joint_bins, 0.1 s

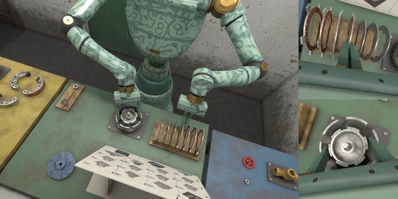R joints 77 22 -102 97 -160 65 47, 518 -11 54, 50 27 -82, 49 -87 0, 86. L joints 50 49 -56 116 69 -98 -94, 509 236 121, 50 -1 -87, -1 -100 1, 3. Torso joints 358. Base. Camera 884 122 807, -54 -8 -84, -29 95 10

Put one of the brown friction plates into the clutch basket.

132 129 129 132 131 132 126 200 132 129 129 130 134 123 131 0 128 128 128 128
